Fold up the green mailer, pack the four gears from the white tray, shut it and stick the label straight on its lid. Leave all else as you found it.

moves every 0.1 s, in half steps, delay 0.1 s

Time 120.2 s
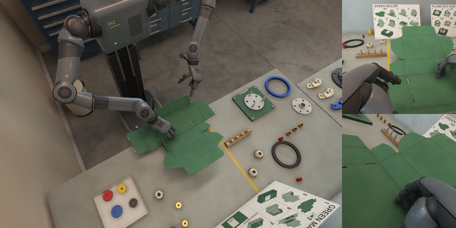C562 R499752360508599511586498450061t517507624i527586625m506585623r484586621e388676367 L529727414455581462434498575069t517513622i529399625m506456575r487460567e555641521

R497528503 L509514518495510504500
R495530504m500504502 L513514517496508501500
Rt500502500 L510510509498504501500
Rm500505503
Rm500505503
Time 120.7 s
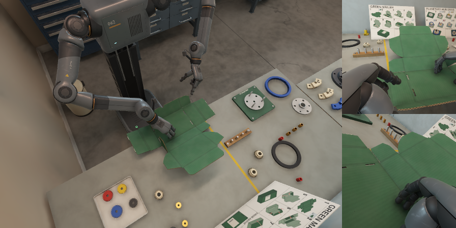C562 R499752360508599510586498450062t517507624i527586625m506584623r484586621e389676367 L530729418452579462438500579069t517513622i529399625m506456575r487460567e553644527

hold
Rt500503500m500506503
hold
Rm500507503 L506502493
L507504491
Rm500508503 L508504493
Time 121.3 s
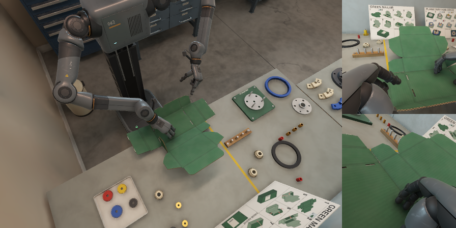C562 R499752360509599510586498450061t517507623i527586625m506584624r484586621e388677367 L531729418452579462439501579069t517513622i529399625m506456575r487460567e553645528

hold
Rt501503500 L505502496
Rm500509503
Rt501503500
Rt501504500m500509503
Rm500510503
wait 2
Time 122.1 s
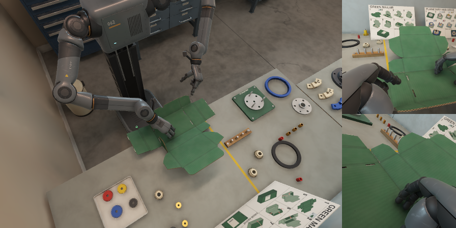C562 R499752360509599510586497450061t517507623i527586625m506585624r484586621e388677367 L531729417452579462439501579069t517513622i529399625m506456575r487460567e553645527

Rm500510503
hold
Rt501504501m500511503
hold
hold
hold
Rm500512503
hold
Rt501503500
hold
Rm500512502
hold
Rt501502500m500513502
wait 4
Rm500514502
hold
hold
Rt501501499
Rm500514501
hold
Rt500501500
